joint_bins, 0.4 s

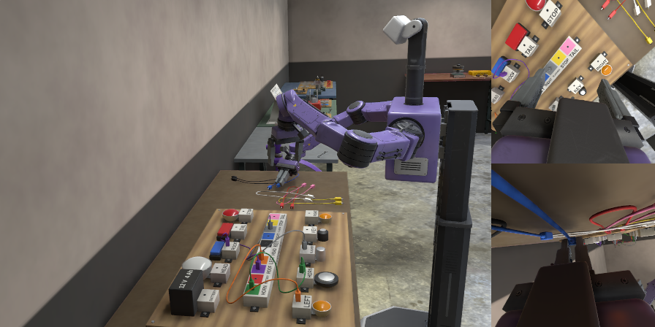R joints 83 43 63 68 6 -51 89, 613 -162 36, 20 83 -53, -97 23 -1, 12. L joints 109 71 90 115 -39 -111 33, 464 268 282, 14 -16 -98, -75 -66 0, 94. Torso joints 744. Base. Camera 30 1781 749, 34 -89 -29, -94 -34 -4

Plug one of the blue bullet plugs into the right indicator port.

145 165 153 169 123 123 93 0 128 127 128 127 128 128 128 255 128 128 128 128
